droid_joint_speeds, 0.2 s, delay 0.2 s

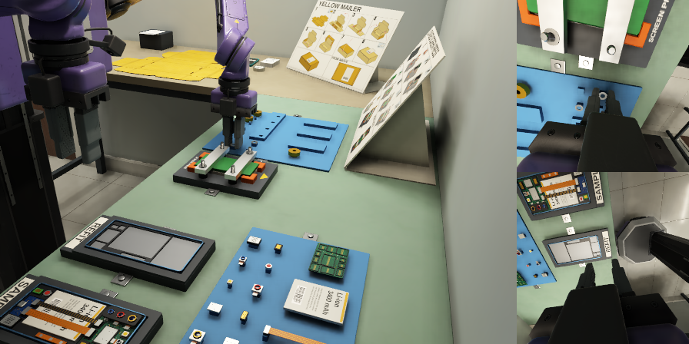R joints 146 71 42 131 74 101 -69, 380 -268 157, 0 0 -100, -100 0 0, 33. L joints 121 31 41 111 -56 -62 -11, 452 149 18, 0 0 -100, -100 1 0, 15. Torso joints 699. Base. Camera 785 -702 411, -27 85 -46, 95 32 4

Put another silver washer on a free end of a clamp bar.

[0.01, 0.01, 0.00, 0.01, -0.01, 0.01, 0.00, 0.65, 0.29, 0.06, 0.07, 0.07, 0.33, -0.25, -0.04, 1.00, 0.000, 0.000, 0.000, 0.00]
